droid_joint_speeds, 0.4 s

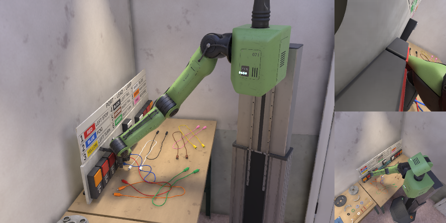R joints 11 35 42 -85 141, 267 -588 43, 0 -20 -98, -90 -43 9, 0, tips 9 37 105, 19 56 108, 7 45 63, -10 43 56. Torso joints 919. Base. Camera 1180 396 877, -74 -55 -39, -58 81 -4

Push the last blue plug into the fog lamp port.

[0.06, 0.01, -0.07, -0.01, -0.04, 1.00, 0.000, 0.000, 0.000, 0.000, 0.000, 0.000, 0.000, 0.000, 0.000, 0.000, 0.000, 0.000, 0.000, 0.000, 0.000, 0.000]
